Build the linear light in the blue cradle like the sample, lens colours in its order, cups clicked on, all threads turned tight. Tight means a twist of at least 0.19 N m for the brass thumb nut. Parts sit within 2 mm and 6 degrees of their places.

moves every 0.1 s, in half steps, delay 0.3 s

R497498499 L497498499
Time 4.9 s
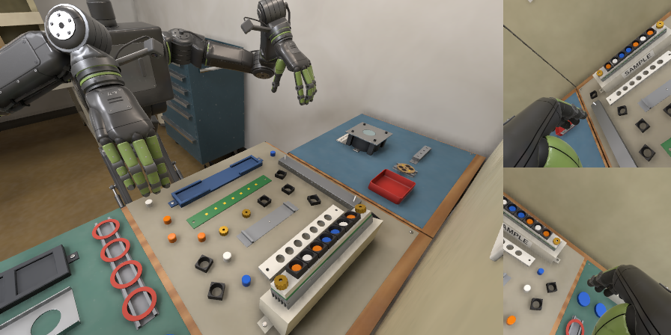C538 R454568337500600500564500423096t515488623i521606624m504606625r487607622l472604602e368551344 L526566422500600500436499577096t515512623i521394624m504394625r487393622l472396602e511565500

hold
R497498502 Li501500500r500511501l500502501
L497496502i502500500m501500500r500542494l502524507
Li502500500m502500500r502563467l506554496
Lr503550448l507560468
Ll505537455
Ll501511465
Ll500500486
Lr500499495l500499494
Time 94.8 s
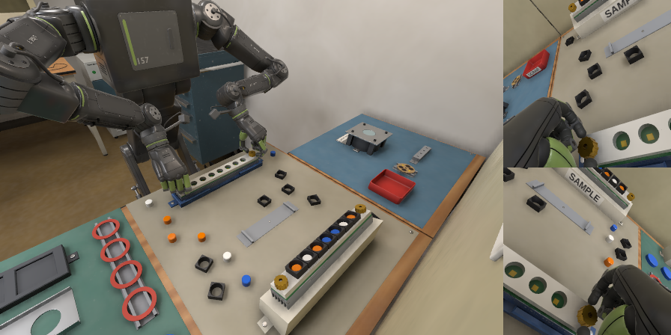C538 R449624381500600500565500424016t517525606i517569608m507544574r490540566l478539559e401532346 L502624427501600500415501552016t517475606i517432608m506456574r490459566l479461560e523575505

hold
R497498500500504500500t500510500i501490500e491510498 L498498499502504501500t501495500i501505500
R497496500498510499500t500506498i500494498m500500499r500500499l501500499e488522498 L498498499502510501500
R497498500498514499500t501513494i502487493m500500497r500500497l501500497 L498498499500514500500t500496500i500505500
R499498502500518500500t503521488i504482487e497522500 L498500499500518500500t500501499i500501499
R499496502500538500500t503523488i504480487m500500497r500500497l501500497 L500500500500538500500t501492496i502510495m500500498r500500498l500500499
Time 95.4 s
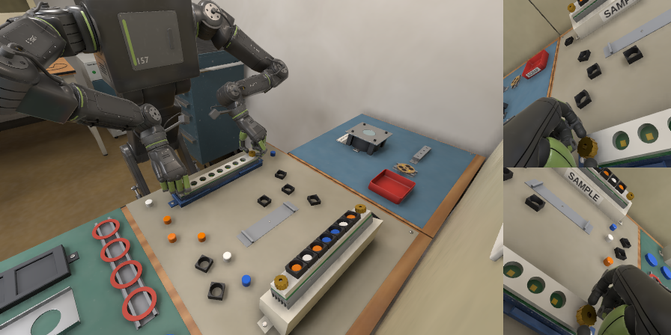C538 R449624381500600500564500423013t517527606i518567608m507544574r490540566l478539559e400533345 L502624427501600500416501554014t517474606i517433608m506456574r490459566l479461560e523575505

R499496502498558499500t504525487i505478486m500500497r500500497l501500498 L500498500500558500500t502482491i504518489m500500497r500500497l500500497
R502498501498566499500m500500497l500500498e541532519 L499498502500568500500t502476488i505522486m500500497l501500497
R502498501498570499500t504524486i504477485m500500497r500500497l500500498 L499498502498570499500m500500497r500500497
R500498500498570499500m500500497l500500498 L500498500498568499500t502475487i506524485m500500497r500500497l501499498
R500498500498572499500m500500497r500500497l500501498e540514521 L500500500500570500500i506525484m500500497r500500497l500500498
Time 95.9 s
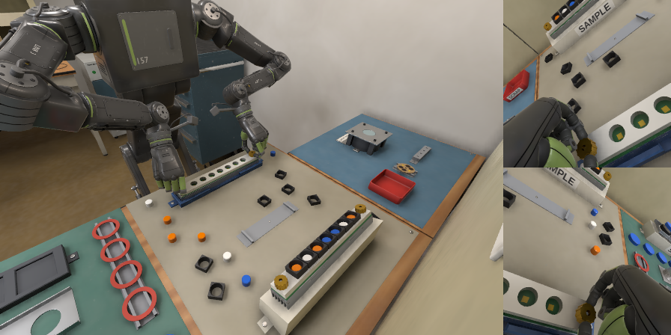C538 R448624381501600500539500408009t517530606i519565608m507544570r490540562l479539556e402541347 L502624427501600501435500576010t518471606i518436608m506456572r490459565l479461558e526568511

R500498497499570502500e551486520 L498500499500570500500m500500497r500500497l500500498
R500498497499570502500m500500497r499501498l500501498e551474520 L497500500500570500500t501475486m500500497r500500497l500500498
R500498497497570500500e537482515 L499500502500570500500
R500498497498568499500 L497500500499566502500m500500497r500499497l500499498e519456474
R498498496498566499500m500501499r500502499l500501499e508508506 L497500500497564500500e522452461
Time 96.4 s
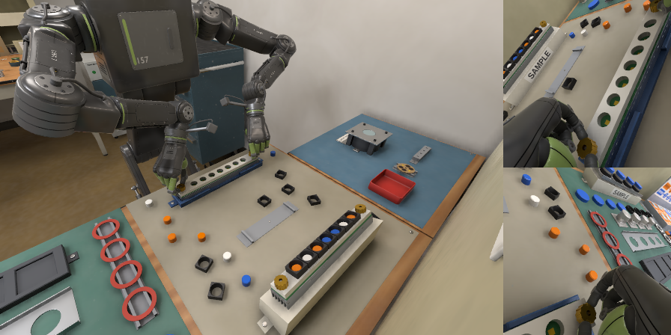C538 R448624382500600500476500403009t517530606i517565608m507544565r491540558l479540553e413546352 L502624427501600500494500600009t519471607i518436608m506456568r490460560l479461555e531554517

R498498496497562500500e512494505 L500500500498562499500e520456454
R500498494497564500500 L500502500501562498500i506525482m500499499r499499499l500499499
R500498494498568499500 L500502500501566498500
R497498495500570500500e493502496 L500500500500570500500
R497498495499570502500e500490497 L498500499500572500500
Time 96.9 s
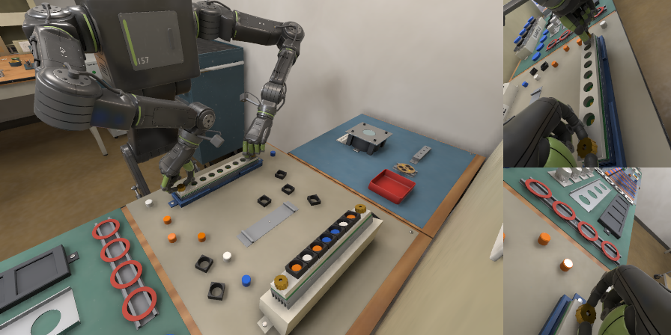C538 R449624382500600499424499435009t517530606i517564608m507545563r490542556l478541551e418545355 L501624426500600499553501585009t519470607i517436609m506456564r490459557l479459552e536542510

R497498495497572500500 L497500500500572500500
R497498495498570499500 L497500500500570500500
R497498495500570500500 L497500500500570500500
R497498495499572502500 L497500500500572500500e496508434
R495498496499570502500 L497500500500570500500
